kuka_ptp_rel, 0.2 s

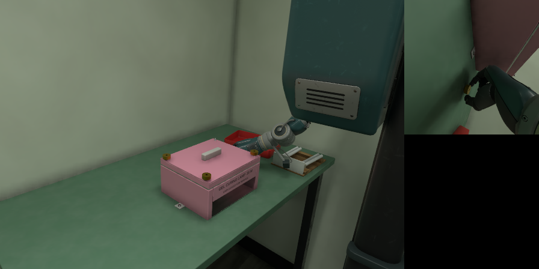R joints 17 70 -72 102 -71 -17 61, 448 -281 819, 76 -25 -60, 25 96 -8, 14, tips 15 28 124, 16 69 126, 6 44 66, -9 40 59, -20 37 55. Torso joints 807. Camera -114 592 1322, 60 -71 -36, -76 -65 3

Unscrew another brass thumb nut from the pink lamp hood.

PTP_REL {A1 0.75, A2 1.46, A3 -0.20, A4 1.96, A5 3.13, A6 0.08, A7 -2.45}
GRIP(22.3)
SET_thumb({thumb_x 0.4, thumb_y -3.8, thumb_z 1.0})
SET_index({index_x 0.0, index_y 2.5, index_z 0.0})
SET_middle({middle_x 0.0, middle_y -0.5, middle_z 4.7})
SET_ring({ring_x 0.2, ring_y -0.2, ring_z 1.8})
SET_little({little_x -1.0, little_y 0.6, little_z 1.8})
